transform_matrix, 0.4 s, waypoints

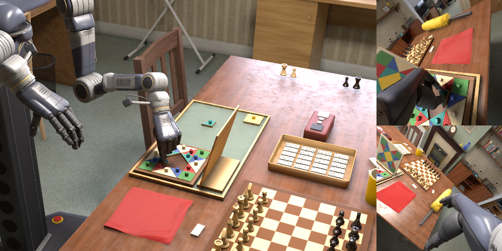R 324 -449 362, 0 0 -100, 100 0 0, 96, tips 15 -12 123, 21 106 124, 4 106 125, -13 107 122, -28 104 102. L 453 -17 54, 1 0 -100, -60 80 -1, 1, tips 15 -35 125, 16 -57 126, 6 -44 65, -10 -41 58, -21 -40 53. Base. Camera 873 -1413 1024, -20 84 -51, 97 25 2
right matrix: 0.000 1.000 -0.002 0.324 1.000 0.000 0.001 -0.449 0.001 -0.002 -1.000 0.362; gripper: 0.096; thumb: 0.015 -0.012 0.123; index: 0.021 0.106 0.124; middle: 0.004 0.106 0.125; ring: -0.013 0.107 0.122; little: -0.028 0.104 0.102
left matrix: -0.797 -0.604 0.005 0.453 -0.604 0.797 -0.003 -0.017 -0.003 -0.005 -1.000 0.054; gripper: 0.001; thumb: 0.015 -0.035 0.125; index: 0.016 -0.057 0.126; middle: 0.006 -0.044 0.065; ring: -0.010 -0.041 0.058; little: -0.021 -0.040 0.053
base: 0.000 0.000 0.000

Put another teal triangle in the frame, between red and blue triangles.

right matrix: 0.000 1.000 -0.003 0.324 1.000 0.000 0.002 -0.449 0.002 -0.003 -1.000 0.362
left matrix: -0.769 -0.639 0.004 0.454 -0.639 0.769 -0.001 -0.016 -0.003 -0.004 -1.000 0.053; gripper: 0.000; thumb: 0.018 -0.044 0.123; index: 0.018 -0.048 0.123; ring: -0.010 -0.042 0.058; little: -0.021 -0.041 0.053
